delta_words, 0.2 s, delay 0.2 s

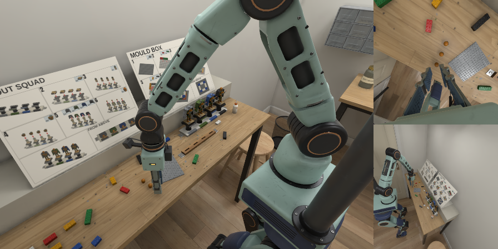R -90 579 419, 0 100 -1, -2 1 100, 27. Base. Camera 635, 1 61 79, 100 -1 0

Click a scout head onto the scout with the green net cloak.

R left 6 down 21 away 2 ccw 1 close 3 B500500500
